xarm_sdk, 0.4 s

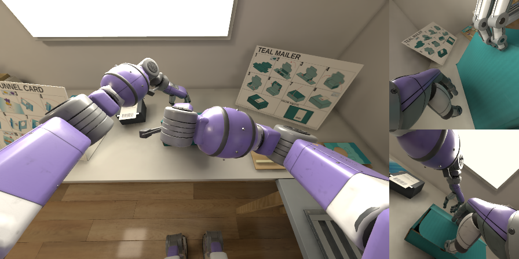R 454 24 949, 19 -1 -98, 98 -4 19, 47, tips 15 15 124, 21 78 125, 4 78 125, -12 78 121. L 619 34 877, -1 -1 -100, -13 99 0, 26, tips 15 -26 125, 21 -67 125, 4 -67 125, -12 -68 122. Base. Camera 151 -5 1329, 59 -4 -80, -7 -100 0
right.set_servo_cartesian([454.2, 23.6, 948.7, 169.2, 0.2, 87.4])
right.set_gripper_position(419)
right.move_thumb(15.2, 15.3, 124.0)
right.move_index(20.9, 77.6, 125.4)
right.move_middle(4.4, 77.7, 125.4)
right.move_ring(-12.2, 78.4, 121.4)
left.set_servo_cartesian([619.4, 33.7, 876.7, -179.7, -0.5, -172.4])
left.set_gripper_position(230)
left.move_thumb(14.9, -26.1, 124.5)
left.move_index(21.4, -66.9, 125.2)
left.move_middle(3.7, -67.2, 125.2)
left.move_ring(-12.3, -67.8, 121.7)
base.move(0.0, 0.0, 0.0)

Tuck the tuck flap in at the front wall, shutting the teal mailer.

right.set_servo_cartesian([454.1, 23.8, 948.5, 169.2, 0.2, 87.4])
right.set_gripper_position(420)
right.move_thumb(14.4, 15.5, 124.1)
right.move_middle(4.4, 77.3, 125.5)
right.move_ring(-12.2, 78.6, 121.4)
left.set_servo_cartesian([617.6, 33.3, 858.4, -179.7, -0.1, -172.4])
left.set_gripper_position(232)
left.move_thumb(14.7, -26.4, 124.6)
left.move_middle(3.7, -67.8, 125.2)
left.move_ring(-12.3, -67.9, 121.7)
base.move(0.0, -0.1, 0.0)
